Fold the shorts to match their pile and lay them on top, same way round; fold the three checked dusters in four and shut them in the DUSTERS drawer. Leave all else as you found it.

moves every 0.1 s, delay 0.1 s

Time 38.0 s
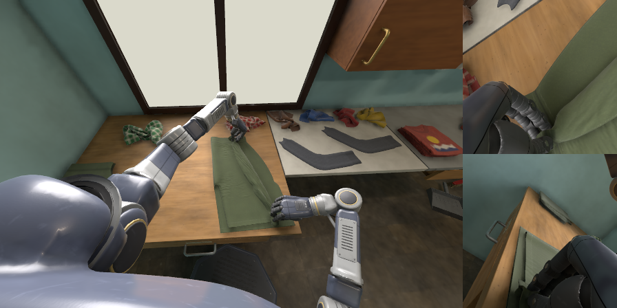C552 R544656287458591501409458501000t513538623i520550625m503550625r487550622l472552609e567638221 L506656389466594491409465477001t516460624i523444626m504445625r487448622l472446609e462593323 E518552

Rt502491503i500512500m501511500r500510499 Lt499509501i499495500m500494501r500494499l500493500
R500500499t501492502i500508501m500505500r500505500l500503500 Lt499507501m500498501r500498499l500495500
Ri500502500m500501500r500503500 Lt499503501i500500501
Lt500499500
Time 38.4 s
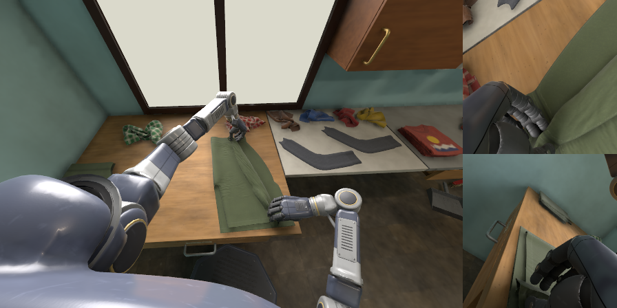C552 R544656287458591500409458501016t515532625i521563625m504563625r487562621l472563609e567638221 L506656389466594491409465477016t515469624i521438625m504437626r487438621l472437609e462593323 E518552

Ri500498500m500499500 Lm500501499
hold
hold
Rt500497500
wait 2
Rt500498500
Rt500499500
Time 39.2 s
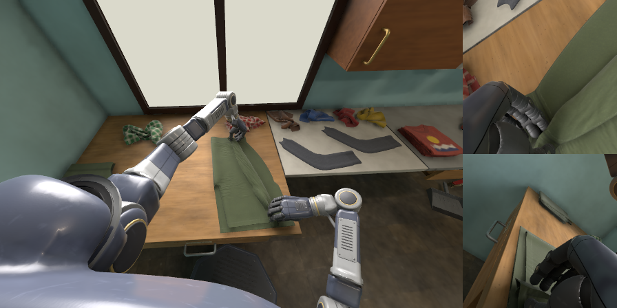C552 R544656287458591500409458501016t515531624i521561626m504562626r487562622l472564609e567638221 L506656388466594491409465477015t515469624i521439626m504439625r487438621l472436609e462593323 E518552

hold
hold
R500501499
Rt500500501 L499499499
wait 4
R503501499500500499500 L502500499501500498500
